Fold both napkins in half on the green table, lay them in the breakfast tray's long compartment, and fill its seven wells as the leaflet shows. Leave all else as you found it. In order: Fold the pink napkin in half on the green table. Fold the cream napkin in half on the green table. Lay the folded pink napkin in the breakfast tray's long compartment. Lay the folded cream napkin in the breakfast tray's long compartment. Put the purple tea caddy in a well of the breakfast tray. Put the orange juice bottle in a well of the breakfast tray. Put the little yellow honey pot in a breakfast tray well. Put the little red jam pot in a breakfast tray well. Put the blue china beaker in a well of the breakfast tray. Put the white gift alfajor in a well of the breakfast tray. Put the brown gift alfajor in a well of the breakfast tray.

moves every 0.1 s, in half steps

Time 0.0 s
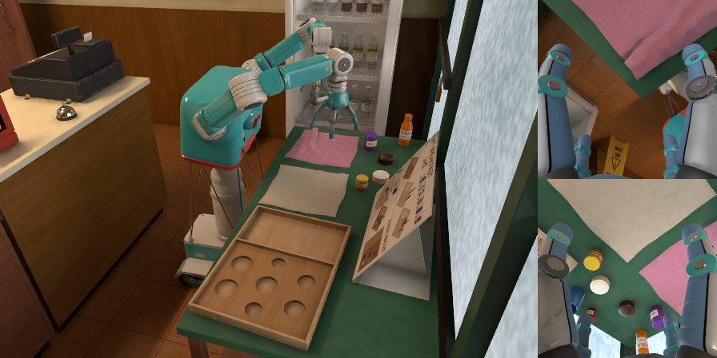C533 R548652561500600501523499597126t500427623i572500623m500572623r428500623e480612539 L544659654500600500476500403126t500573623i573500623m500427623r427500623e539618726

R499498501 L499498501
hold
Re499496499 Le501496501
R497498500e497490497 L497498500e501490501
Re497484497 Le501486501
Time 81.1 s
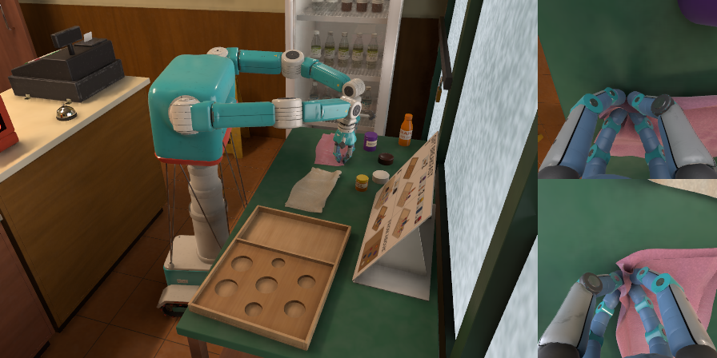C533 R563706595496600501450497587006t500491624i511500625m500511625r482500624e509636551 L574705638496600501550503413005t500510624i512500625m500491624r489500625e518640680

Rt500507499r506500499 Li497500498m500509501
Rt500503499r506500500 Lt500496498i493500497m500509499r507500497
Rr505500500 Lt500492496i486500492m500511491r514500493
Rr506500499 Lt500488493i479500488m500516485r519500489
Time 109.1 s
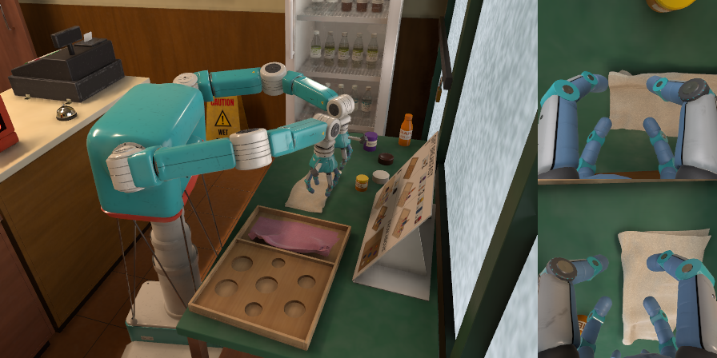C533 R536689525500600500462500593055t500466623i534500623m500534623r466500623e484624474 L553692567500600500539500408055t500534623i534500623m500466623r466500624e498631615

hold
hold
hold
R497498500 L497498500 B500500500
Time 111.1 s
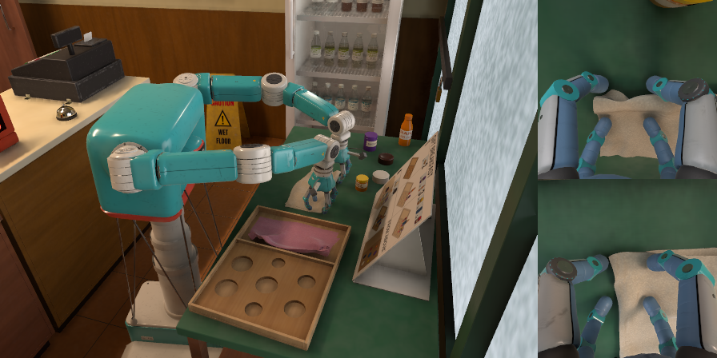C533 R534706524497600502464497593055t500466623i535500623m500534623r467500623e485635474 L552705565497600502537503407054t500534623i534500623m500466623r466500624e499639609

Ri499500500
R499500499
Rt500504500i495500500m500495500r503500501 Lt500496500i496500500m500504500r505500500
Rt500505500r504500501 Lt500495500i495500500m500505500r506500500
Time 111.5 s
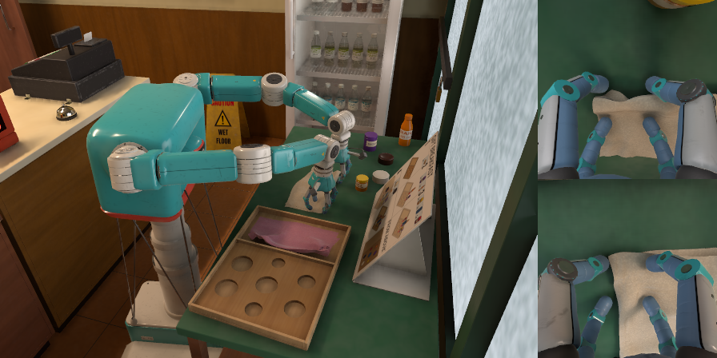C533 R535706524497600502464497593051t500468623i532500623m500532623r467500623e485635474 L552705564497600501537502407052t500533624i533500623m500468623r468500624e499639609

Rt500505500i495500500m500495500r505500500 Lt500494500m500505500r506500500
Rt500505500i495500500m500495500r506500500 Lt500494500i495500500m500505500r506500500
Rt500505500i495500500m500495500 Lt500493499i495500500m500505500r506500499
Rt500505500i495500500m500494500r506500500 L496502504t500493499i495500500m500505500r506500500
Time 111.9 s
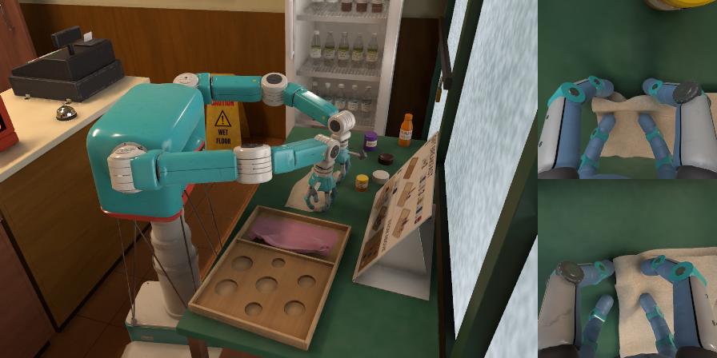C533 R535706524497600502464497593039t500474623i527500623m500527623r468500624e485635474 L552705564497600501536502407042t500529624i527500623m500473623r475500623e499639609

Rt500505500i495500500m500494500r507500500 Lt500493499i495500500m500505500r506500500
R496502498t500505500i495500500m500494500r507500499 Lt500494500i495500500m500505500r505500500
Rt500505500i495500500m500494500r508500499 Lt500494500i495500500m500505500r506500500
Rt500505500i495500500m500494500r507500499 Lt500494500i495500500m500505500r506500500
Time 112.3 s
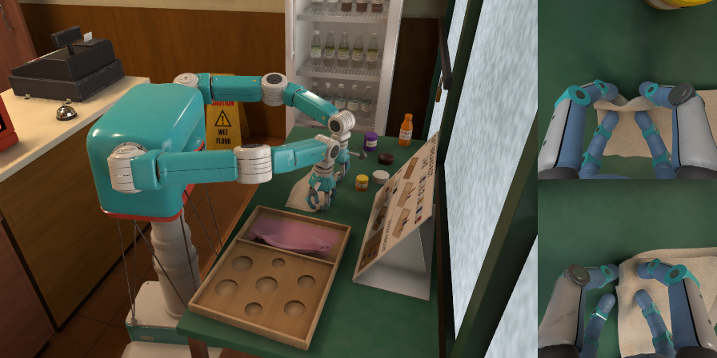C533 R535706524497600502464497593026t500480623i521500623m500520624r472500624e485635474 L552705564497600501536502407032t500525624i521500623m500479623r481500624e499639609

Rt500505500i495500500m500494500r506500500 Lt500493499i495500500m500505500r506500500
Rt500505500i494500500m500494500r506500500 Lt500493499i495500500m500505500r506500500
Rt500505500i494500500m500494500r506500500 Lt500493499i495500500m500505500r506500499
Rt500505500i493500499m500493499r507500499 Lt500494500i494500500m500506500r506500500
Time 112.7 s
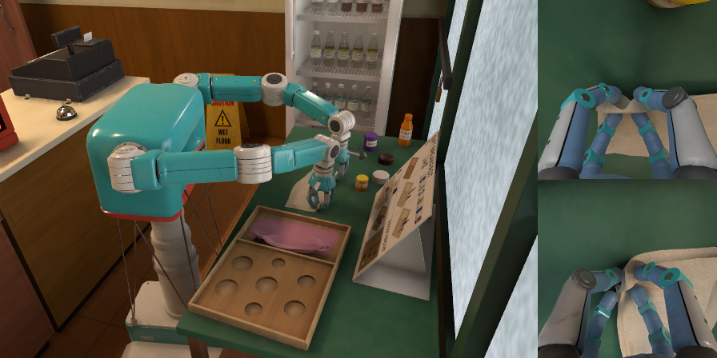C533 R534706524496600502464497593015t500486624i517500624m500514624r477500624e485635474 L552705564497600501536503407019t500517623i517500624m500484623r486500624e499639609

Rt500506499i493500499m500493499r507500499 Lt500495500i494500500m500506500r507500500
Rt500506499i493500499m500493499r506500499 Lt500495499i494500499m500506499r507500499
Rt500505500i498500500m500494500r506500500 Lt500494499i493500499m500506499r503500498
Rt500505500i499500499m500494499r505500500 Li493500499m500506499
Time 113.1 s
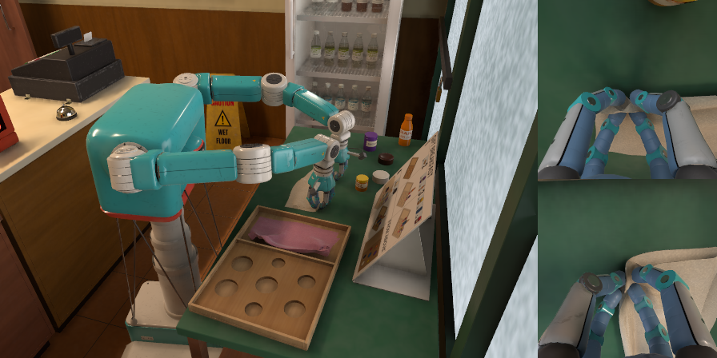C533 R534706524496600502464497593005t500491624i515500624m500509625r482500624e485635474 L552705564496600502536503407010t500513624i512500624m500489624r488500624e499639609

Rt500506500m500493500r506500500 Lt500494500m500506500
Rt500507499m500498499r508500499 Lt500494499i493500499m500506499r502500499
Rt500502498r508500498 Lt500493499i498500499m500501499r501500499
Rr509500498 Lt500493499
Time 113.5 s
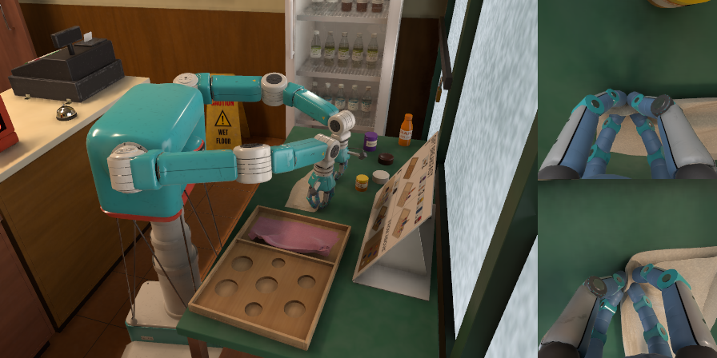C533 R534706524496600502464497593004t500491625i515500624m500509625r485500625e485635474 L552705564497600502536503407004t500508624i510500624m500490624r488500624e499639609

Rt500507497i496500498m500493497r507500497 Lt500493499
Rt500512495i490500495m500487493r513500493 Lt500495497i492500497m500508497r506500498
Rt500516492i484500491m500481489r518500489 Lt500491494i486500493m500515493r513500494
Rt500517490i482500490m500479487r520500488 Lt500487491i480500489m500521488r519500490
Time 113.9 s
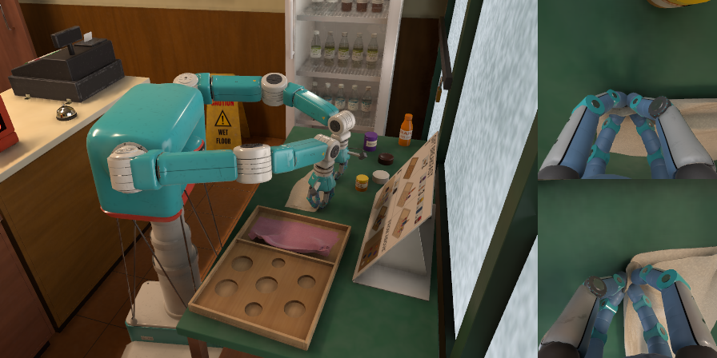C533 R535706524496600502464497593001t500492625i513500622m500507624r487500624e485635474 L552705564497600502536503407003t500507624i509500624m500491624r489500623e499639609

Ri484500491r519500489 Lm500521488
Ri485500492 Lr518500490
hold
hold
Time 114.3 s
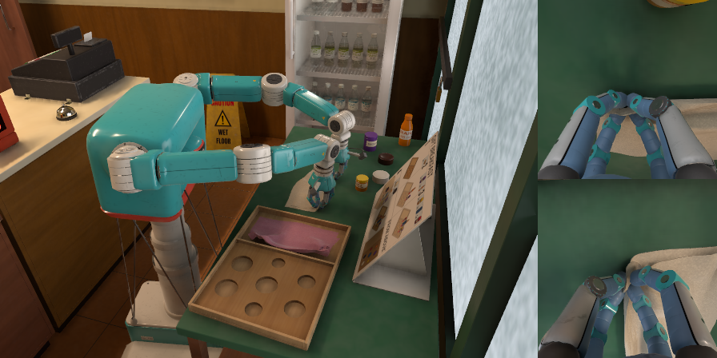C533 R535706524496600502464497593001t500492625i512500622m500507624r487500624e485635474 L552705564496600502536503407003t500507624i508500624m500491624r489500623e499639609

hold
R497494500 L499494501
R497486500 L499486501
R499470499 L499470501
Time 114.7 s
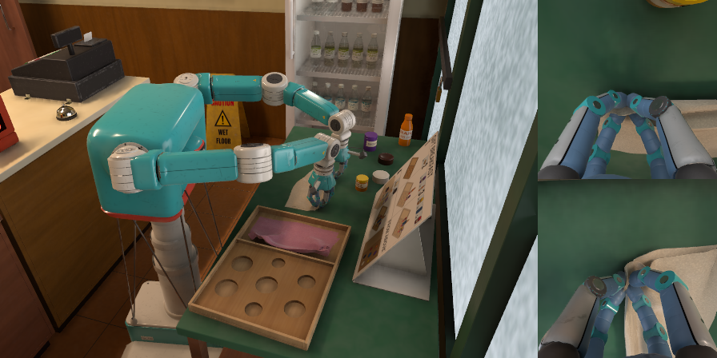C533 R534704524496600502464497593001t500492625i511500622m500506624r489500623e485635474 L552704564496600502536503407002t500507624i508500624m500491624r489500623e499639609

R499458499m500481488 L499458501
R497462500 L499462501
R497474500 L499474501
R499486499
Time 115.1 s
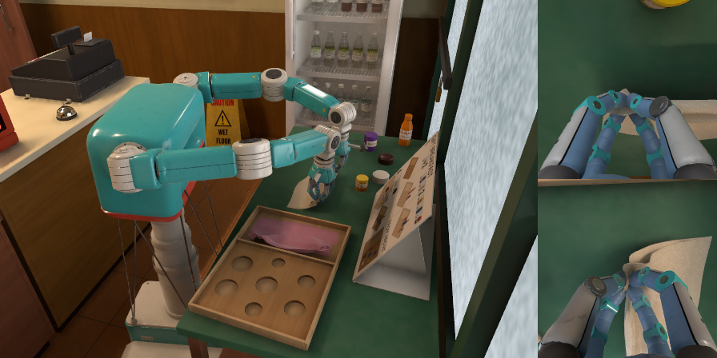C533 R534698524496600502464497593001t500492625i511500622m500506624r489500623e485631473 L552697564496600502536503407002t500507624i508500624m500491624r489500623e499635610

hold
L499496501
hold
hold
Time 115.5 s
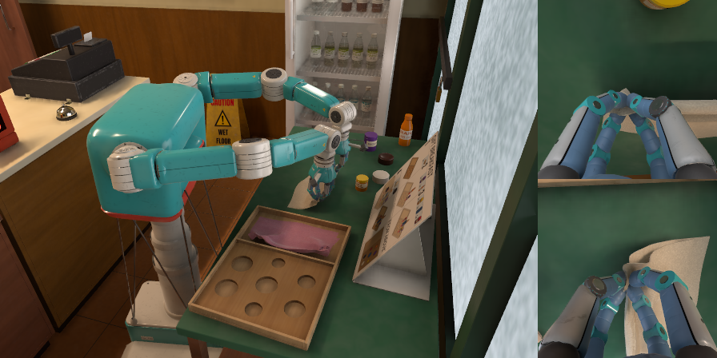C533 R535698524496600502464497593001t500492625i511500622m500506624r489500623e485631473 L552697564496600502536503407002t500507624i508500624m500491624r489500623e499634610

hold
R496486501499502496500 L499486501499502496500
R496470501498502491500 L500472500496502493500
R496446501496504493500 L500446500496504493500
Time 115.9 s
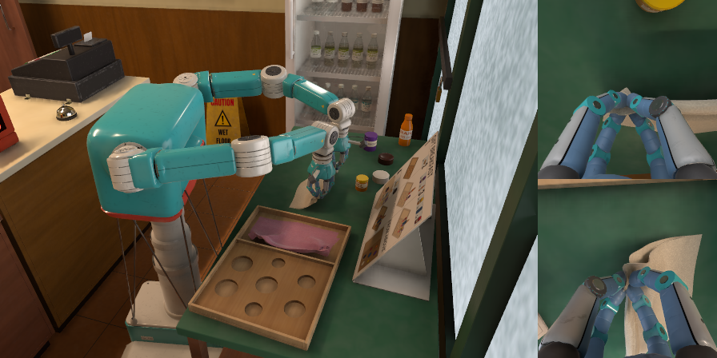C533 R534694524500600501465499594001t500492625i511500622m500506624r489500623e485628472 L553693564499600500535500406002t500507624i508500624m500491624r489500623e499633612

R493426501497506497500e493454498 L501426499497506497500
R493408501500508500500e491444502 L506408497500508500500
R491400502500508500500 L504400496501508501500
R491396505500508500500 L503396497500508500500
